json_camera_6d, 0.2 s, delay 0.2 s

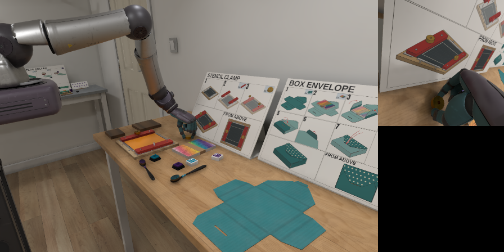R -2 43 1139, 8 94 32, 98 -1 -21, 12, tips 15 27 124, 15 64 125, 6 44 68, -10 40 61, -21 40 55. Base. Camera 419, -8 -94 -32
{"arm": {"position": [-0.002, 0.043, 1.139], "rotation": [0.196, -0.333, 0.922, 0.977, -0.013, -0.213], "gripper": 0.012, "thumb": [0.015, 0.027, 0.124], "index": [0.015, 0.064, 0.125], "middle": [0.006, 0.044, 0.068], "ring": [-0.010, 0.040, 0.061], "little": [-0.021, 0.040, 0.055]}, "base": [0.000, 0.000, 0.000]}

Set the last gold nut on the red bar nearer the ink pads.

{"arm": {"position": [-0.002, 0.040, 1.138], "rotation": [0.196, -0.333, 0.922, 0.977, -0.013, -0.213], "gripper": 0.000, "thumb": [0.016, 0.043, 0.120], "index": [0.017, 0.050, 0.121], "middle": [0.006, 0.044, 0.064], "ring": [-0.010, 0.041, 0.058], "little": [-0.021, 0.041, 0.052]}, "base": [0.000, 0.000, 0.000]}
